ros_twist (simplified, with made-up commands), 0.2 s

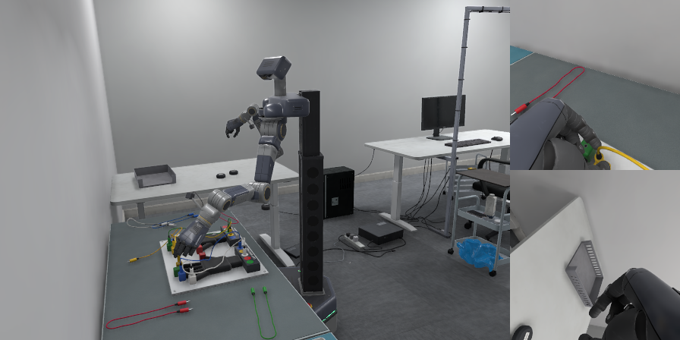R 321 -445 1074, 20 -61 -77, 95 31 0, 11, tips 16 28 125, 15 65 126, 6 43 74, -10 41 66, -21 39 60. L 454 682 840, 48 -18 -86, -36 -93 0, 6, tips 15 -32 124, 15 -63 126, 7 -43 74, -10 -40 66, -21 -39 60. Base. Camera 152 1898 1451, 1 -97 -25, -100 0 -4

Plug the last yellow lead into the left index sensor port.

right_twist: {linear: {x: 0.000, y: 0.000, z: 0.000}, angular: {x: 0.00, y: 0.00, z: 0.00}}
right_gripper: {position: 0.011}
right_thumb: {thumb_x: 0.000, thumb_y: 0.000, thumb_z: 0.000}
right_index: {index_x: 0.000, index_y: 0.000, index_z: 0.000}
right_middle: {middle_x: 0.000, middle_y: 0.000, middle_z: 0.000}
right_ring: {ring_x: 0.000, ring_y: 0.000, ring_z: 0.000}
right_little: {little_x: 0.000, little_y: 0.000, little_z: 0.000}
left_twist: {linear: {x: -0.006, y: 0.005, z: 0.001}, angular: {x: 0.00, y: 0.00, z: 0.00}}
left_gripper: {position: 0.006}
left_thumb: {thumb_x: 0.000, thumb_y: 0.000, thumb_z: 0.000}
left_index: {index_x: 0.000, index_y: 0.000, index_z: 0.000}
left_middle: {middle_x: 0.000, middle_y: 0.000, middle_z: 0.000}
left_ring: {ring_x: 0.000, ring_y: 0.000, ring_z: 0.000}
left_little: {little_x: 0.000, little_y: 0.000, little_z: 0.000}
cmd_vel: {linear: {x: 0.000, y: 0.000}, angular: {z: 0.00}}
